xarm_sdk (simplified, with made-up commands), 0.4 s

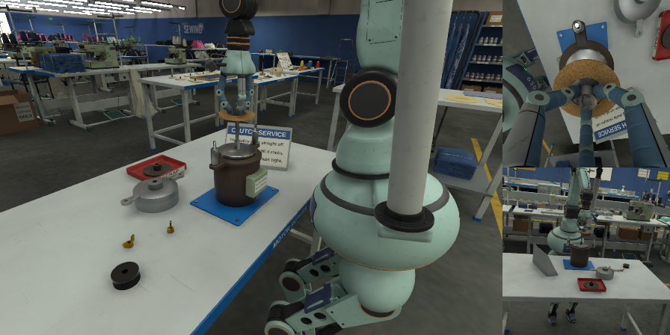R 298 -24 296, 1 1 -100, 60 -80 0, 21, tips 0 -18 146, 16 9 146, -17 10 146. Base. Camera 18 650 467, 29 -85 -44, -94 -34 3
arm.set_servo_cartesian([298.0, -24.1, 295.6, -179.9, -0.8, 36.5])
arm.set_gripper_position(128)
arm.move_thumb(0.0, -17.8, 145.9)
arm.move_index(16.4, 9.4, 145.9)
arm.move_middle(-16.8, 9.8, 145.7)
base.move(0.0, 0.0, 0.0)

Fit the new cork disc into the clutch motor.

arm.set_servo_cartesian([298.3, -26.7, 289.8, -180.3, -0.6, 36.5])
arm.set_gripper_position(39)
arm.move_thumb(0.0, 2.0, 135.0)
arm.move_index(-8.6, -5.5, 129.0)
arm.move_middle(8.7, -5.1, 129.1)
base.move(0.1, -0.1, 0.0)
